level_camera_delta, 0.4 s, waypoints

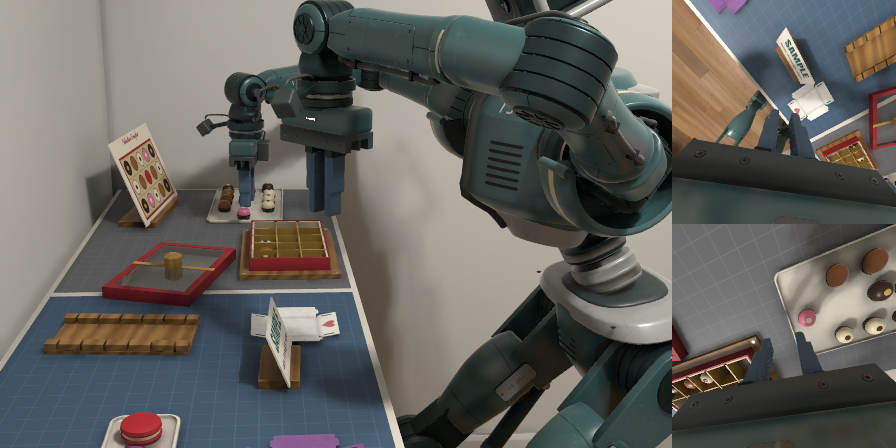R -165 409 1483, 0 100 1, 5 -1 100, 32. L -8 262 929, 1 100 0, -72 1 70, 16. Base. Camera 467, 1 30 96, 100 -2 0

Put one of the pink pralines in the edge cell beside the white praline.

R488509540501503500500 L501500500500500501500 B500500500
